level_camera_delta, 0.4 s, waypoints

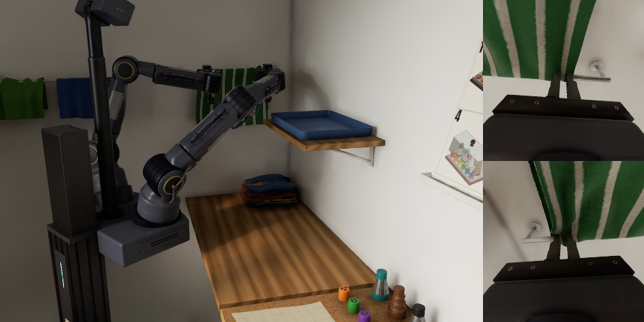R 83 154 1958, -22 -9 97, -98 -1 -22, 12. L -161 154 1901, -22 -9 97, -97 -1 -23, 12. Base. Camera 729, 0 27 96, 100 1 0

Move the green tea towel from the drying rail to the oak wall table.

R492499503501500500493 L503500504500501500493 B500500500
